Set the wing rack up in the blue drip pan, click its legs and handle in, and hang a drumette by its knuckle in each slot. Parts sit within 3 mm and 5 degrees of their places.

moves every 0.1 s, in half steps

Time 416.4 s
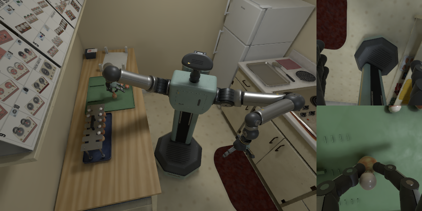C547 R404755530499597523598497518011t500484645i523591638m500513647r477591638e436651454 L629744375501600499403501475126t500576645i523426647m500426647r477426647e691663410

Rt500491500i500506496m500509500r500506496
Rt500489500i500509494m500511500r500508494
Rt500487500i500508493m500512500r500508494
Rt500489500i500506495m500511500r500507495
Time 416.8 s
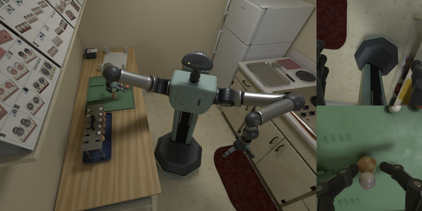C547 R404755530499597523598497518035t500473645i523599632m500525647r477599632e436651454 L629744375501600499403501475126t500576645i523426647m500426647r477426647e691663410

Ri500504496
Rr500502498
hold
R502500501
hold
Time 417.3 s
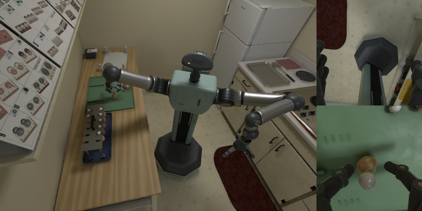C547 R404755530499597523598497518046t500467645i523602629m500531647r477602629e436651454 L629744375501600499403501475126t500576645i523426647m500426647r477426647e691663410

R502500501500506500500i500501500
R502498501499518502500
R500496500495540504500
R500494500493564508500
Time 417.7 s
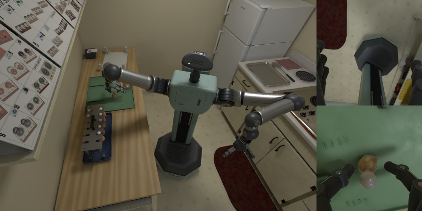C547 R404754529501598520600500496046t500467645i523603629m500531647r477602629e436649455 L629744375501600499403501475126t500576645i523426647m500426647r477426647e691663410

R500492500491580511500e509466544
R500492500490588510500e513462554
R499490497490592510500e515464555
R499488497490594510500e515468550
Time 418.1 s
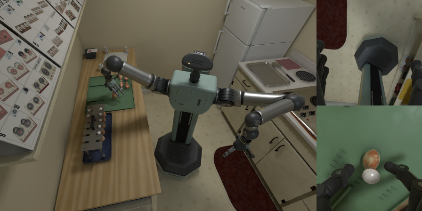C547 R404753529503599510575504435046t500467645i523603629m500531647r477602629e439642466 L629744375501600499403501475126t500576645i523426647m500426647r477426647e691663410

R499486497490592510500e510480535
R501486498490586510500e500496516
R502488501491574508500e498502508
R502492501494552506500e495506501
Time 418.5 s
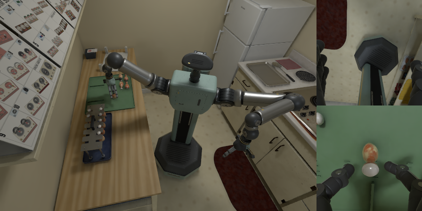C547 R404750528500600502526502403046t500467645i523603629m500531647r477602629e440640471 L629744375501600499403501475126t500576645i523426647m500426647r477426647e691663410

R502494501496528502500e495506497
hold
hold
hold
R503500499t500503500m500496500
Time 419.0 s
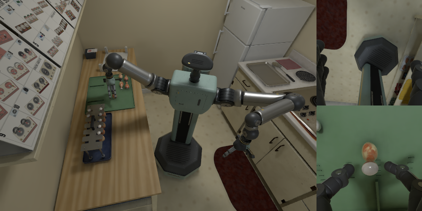C547 R404750528499600501518501402046t500467645i523603629m500531647r477602629e439641471 L629744375501600499403501475126t500576645i523426647m500426647r477426647e691663410

R504500498t500507500m500492500
Rt500510500m500489500
Rt500512500m500489500
Rt500510500m500494499
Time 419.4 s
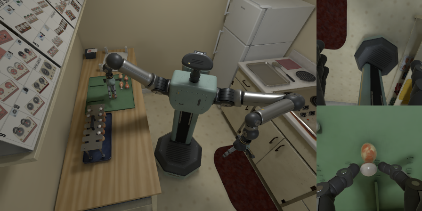C547 R404750528499600501518501402025t500477645i523603629m500520647r477602629e439640470 L629744375501600499403501475126t500576645i523426647m500426647r477426647e691663410

Rt500505500m500495499
Rt500501500
R502498501t500502499i500499501m500493498r500498502
Rt500506498i500496504m500488496r500495504
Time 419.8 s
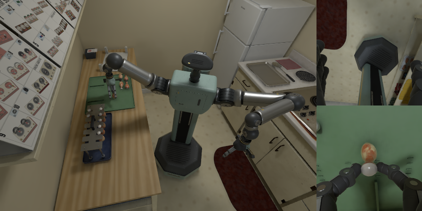C547 R404750528499600501518501402020t500480645i523602629m500517646r477602630e439640470 L629744375501600499403501475126t500576645i523426647m500426647r477426647e691663410

Rt500508497i500493506m500487495r500494505
Ri500493506m500489496r500494505
Rt500509497i500494505m500489496r500494505
Ri500494505r500493505
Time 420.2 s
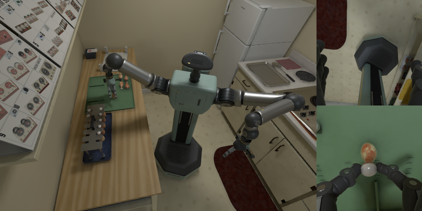C547 R404750528499600501518501402018t500480644i523595636m500516646r477594636e439640470 L629744375501600499403501475126t500576645i523426647m500426647r477426647e691663410

Ri500494504r500493504
R502496501i500495503m500488496r500493504
R502482501i500496502r500493504
R501464503i500495503r500493504
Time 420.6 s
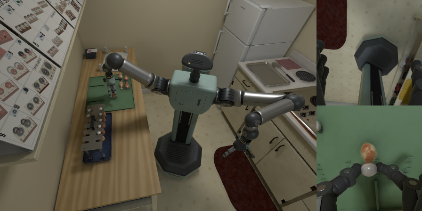C547 R404748528499600501518501402018t500481644i523588640m500517646r477586641e440640470 L628744375501600499403501475126t500576645i523426647m500426647r477426647e691663410

R501438503t500508497i500494504r500493504
R500418496i500494503r500493503
R494422471
R484442443499500502500
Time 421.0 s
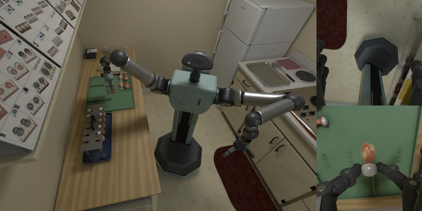C547 R403732523498600501518501402018t500481644i523582644m500517646r477578645e447633467 L629744375501600499403501475126t500576645i523426647m500426647r477426647e691663410

R477466420i500497501r500499501
R473482406i500496502
R472490401499502502500
R472492403
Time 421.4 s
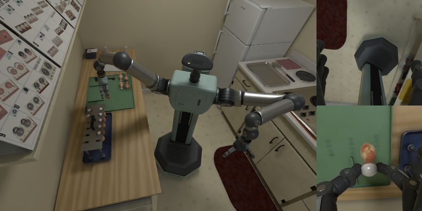C547 R396729503497600501517501402018t500481644i523578645m500517646r477578645e453630456 L628744375501600499403501475126t500576645i523426647m500426647r477426647e691663410

R473492406
R473490411497500501500
R479492432
R489494459499500502500
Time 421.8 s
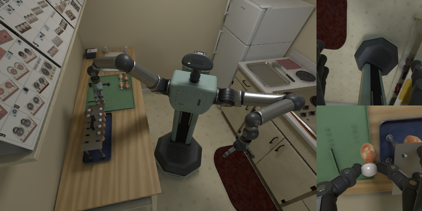C547 R391727485497600500517500401018t500481644i523578645m500517646r477578645e457629450 L629744375501600499403501475126t500576645i523426647m500426647r477426647e691663410

R496498484
R499498497
R501498503
hold
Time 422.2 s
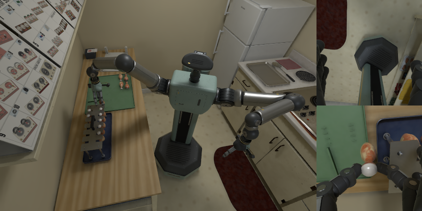C547 R391727484496600500517500401018t500481644i523578645m500517646r477578645e458629449 L629744375501600499403501475126t500576645i523426647m500426647r477426647e691663410

R497498501
R485498498499500502500
R468496495498500503500
R442496492500500504500
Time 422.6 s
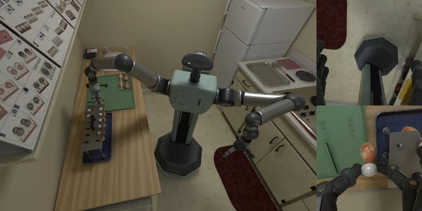C547 R385727483495600499517500401018t500481644i523578645m500517646r477578645e456630451 L629744375501600499403501475126t500576645i523426647m500426647r477426647e691663410

R423496490499500506500
R415496488498500508500
R412496484499500509500
R417496480499500509500
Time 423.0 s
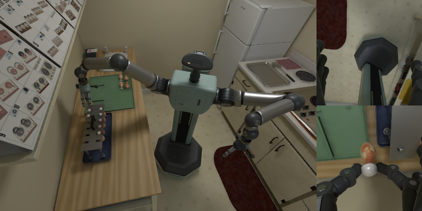C547 R366726479490599499517501401018t500481644i523578645m500517646r477578645e448634458 L628744375501600499403501475126t500576645i523426647m500426647r477426647e691663410

R426496472498500508500
R457502455499500506500
R489506438
R510506430
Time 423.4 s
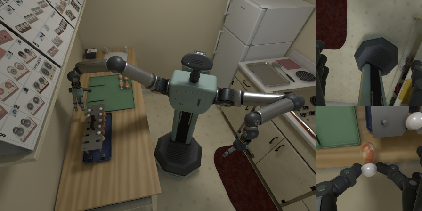C547 R358727468487599498517501401018t500481644i523578645m500517646r477578645e444638458 L628743375501600499403501475126t500576645i523426647m500426647r477426647e691663410

R516504428
R516504431
R515504433
R515506433
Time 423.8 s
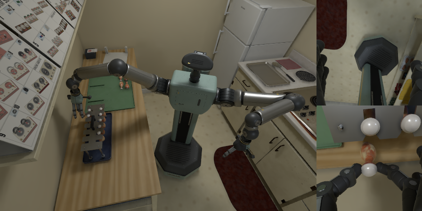C547 R361729453486599498517501401018t500481644i523578645m500517646r477578645e448638451 L629744375501600499403501475126t500576645i523426647m500426647r477426647e691663410

R514504432
R515504433
R515504433
R515504433
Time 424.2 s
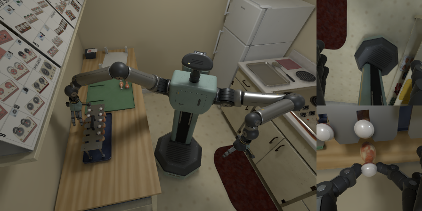C547 R364730437486599498517501401018t500481644i523578645m500517646r477578645e450638444 L629744375501600499403501475126t500576645i523426647m500426647r477426647e691663410

R514502435
R510502446
R508502461
R506500481
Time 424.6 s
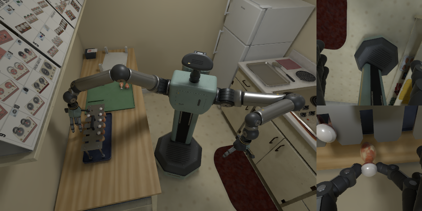C547 R366731426486599498517500401018t500481644i523578645m500517646r477578645e452639440 L629744375501600499403501475126t500576645i523426647m500426647r477426647e691663410

R503498495
hold
hold
R511498504499500495500
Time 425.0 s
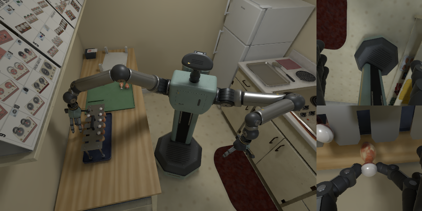C547 R366731426487599498517500401018t500481644i523578645m500517646r477578645e452639440 L629744375501600499403501475126t500576645i523426647m500426647r477426647e691663410

R521498507497502489500
R535498511496506486500
R548500513497508485500
R549498512497512489500
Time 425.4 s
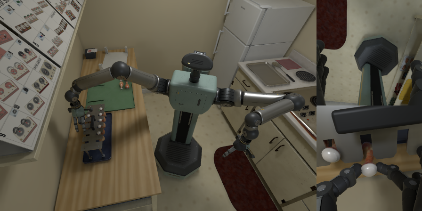C547 R374732428497600496512496401018t500481644i523578645m500517646r477578645e452637443 L628744375501600499403501475126t500576645i523426647m500426647r477426647e691663410

R543498509498514496500
R533500507500512500500
R522504506500508500500
R511504504
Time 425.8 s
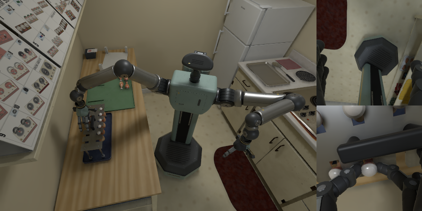C547 R380732429497600495504495400018t500481644i523578645m500517646r477578645e457634442 L629744375501600499403501475126t500576645i523426647m500426647r477426647e691663410

R505500503500502500500
hold
hold
R501500503t500505499m500490497
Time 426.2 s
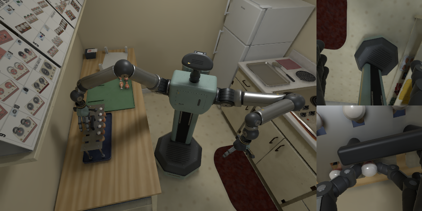C547 R380732429497600495504495400018t500481644i523578645m500517646r477578645e458633442 L629744375501600499403501475126t500576645i523426647m500426647r477426647e691663410

Rt500502500m500497499
Rt500499500m500501500
hold
Rt500498500
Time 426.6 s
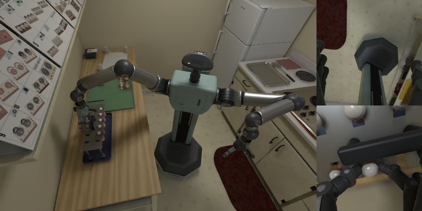C547 R380732429497600495504495400021t500481644i523578645m500519647r477578645e457633442 L629744375501600499403501475126t500576645i523426647m500426647r477426647e691663410

Rm500500499
Rt500495500m500502499
Rt500492501i500508496m500506500r500508496
Rt500490501i500514492m500507500r500514492
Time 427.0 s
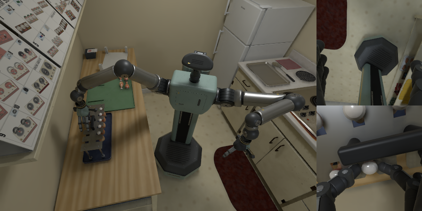C547 R380732429497600495504495400028t500477644i523581644m500523646r477581644e457633442 L629744375501600499403501475126t500576645i523426647m500426647r477426647e691663410

Rt500490501i500517489m500504500r500514492
R499496502t500491501i500513491r500513491
R499484502t500492501i500511492r500512492
R501464503500498500500t500498501r500510493
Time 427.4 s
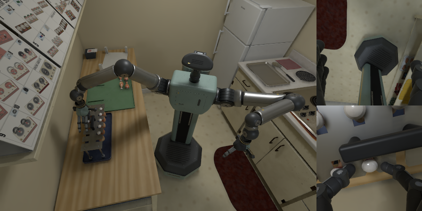C547 R380730429497600495504495400039t500468645i523598633m500525646r477598633e458633443 L628744375501600499403501475126t500576645i523426647m500426647r477426647e691663410

R507442516500494500500t500503500i500505496r500507495
R515434534500488500500t500505500i500504497
R528454564498476499500
R536482590498464499500
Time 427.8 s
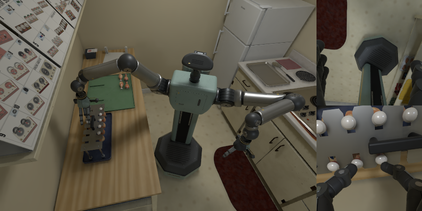C547 R384720439497600495518495402036t500472645i523603629m500525646r477602630e463627447 L629744375501600499403501475126t500576645i523426647m500426647r477426647e691663410

R540498604500460500500
R540500604501460498500
R541500602501460498500
R542498604501460498500
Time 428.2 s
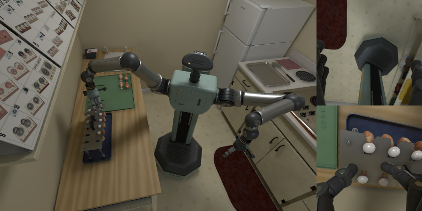C547 R393720462499600495547496412035t500473645i523603629m500525646r477602629e466625446 L629744375501600499403501475126t500576645i523426647m500426647r477426647e691663410

R541498606500460500500
R540498604498460499500
R540500604501458498500
R538500603501460498500
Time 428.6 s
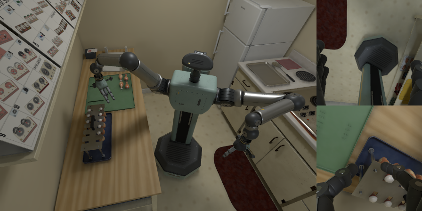C547 R402720484501600495571496430035t500473645i523603629m500525646r477602629e465625448 L629744375501600499403501475126t500576645i523426647m500426647r477426647e691663410

R540500604500460500500
R540498604500460500500
R540498604500460500500
R540498604500460500500
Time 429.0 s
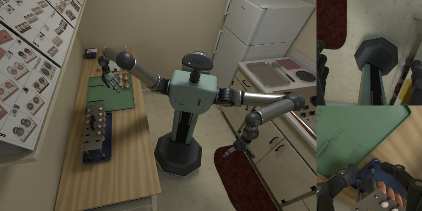C547 R411720506503600496589496454035t500473645i523603629m500525646r477602629e459627452 L629744375501600499403501475126t500576645i523426647m500426647r477426647e691663410

R540500604502458501500
R540500604502458501500
R541500602502460501500
R542498604502460501500
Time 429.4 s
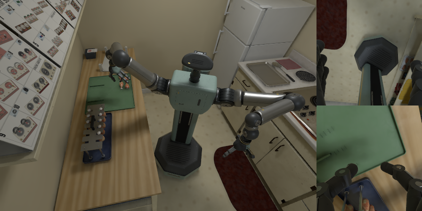C547 R420720529503600498599497484035t500473645i523603629m500525646r477602629e451630462 L629744375501600499403501475126t500576645i523426647m500426647r477426647e691663410

R540498604500460500500
R540502604503460499500
R537522593502464501500
R530546577502470501500
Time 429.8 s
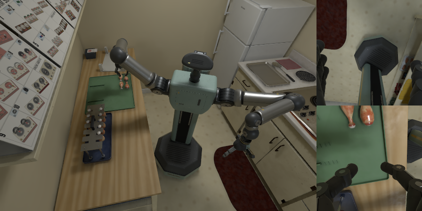C547 R429723550504600499599497512035t500473645i523603629m500525646r477602629e444634476 L629744375501600499403500475126t500576645i523426647m500426647r477426647e691663410

R517576547502482501500
R508598518e452560519
R503606502e447572511
R503600499e456564509
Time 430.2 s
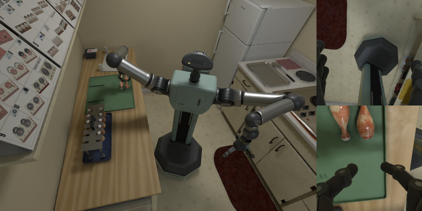C547 R430745554504600500598496518035t500473645i523603629m500525646r477602629e435646483 L629744375501600499403501475126t500576645i523426647m500426647r477426647e691663410

R502578501e467554509
R503548502e476544502
R503522502500500500500e487526499
Re496508500
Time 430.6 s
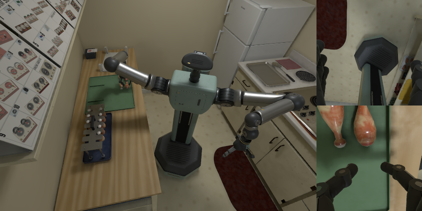C547 R430754554504600500598496518035t500473645i523603629m500525646r477602629e429656484 L628744375501600499403501475126t500576645i523426647m500426647r477426647e691663410

R502498501
hold
B499500500
B491496499
B478489498
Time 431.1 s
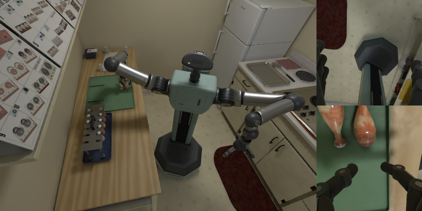C547 R430754554504600501598496517035t500473645i523603629m500525646r477602629e429656486 L628744376501600500403501475126t500576645i523426647m500426647r477426647e691663411

B465483498
B459482497
B462483497
B474488498
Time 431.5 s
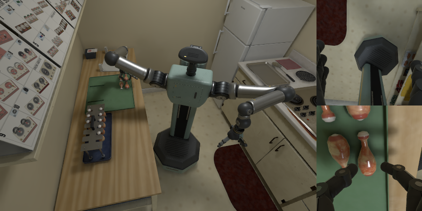C547 R427755575504600500599496517035t500473645i523603629m500525646r477602629e426656505 L624743395501600499403500476126t500576645i523426647m500426647r477426647e687663428

B490495500
hold
hold
hold
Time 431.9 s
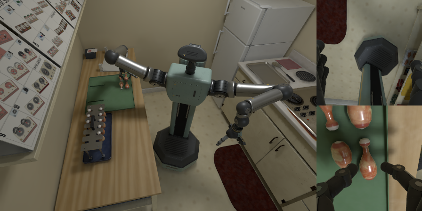C547 R427753575504600501599496517035t500473645i523603629m500525646r477602629e425655506 L624744395501600500403501476126t500576645i523426647m500426647r477426647e687663430

hold
hold
hold
hold
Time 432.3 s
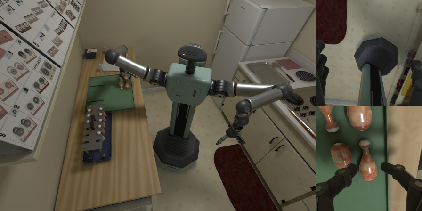C547 R427754577504600500599496517035t500473645i523603629m500525646r477602629e425656507 L624743396501600499403501476126t500576645i523426647m500426647r477426647e687663430

hold
hold
R501512503500498500500t500502500m500499500
R500530504t500505500m500496500
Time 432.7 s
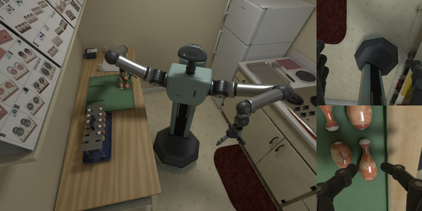C547 R427755576504600500598496517035t500473645i523603629m500525646r477602629e425656507 L624744396501600499403501476126t500576645i523426647m500426647r477426647e687663430

R499552506502496501500t500505500
R501566505502496501500m500496500
R501560503t500505498i500499501m500493498r500499501
R502548501500498500500t500501500i500500499m500500501r500500499
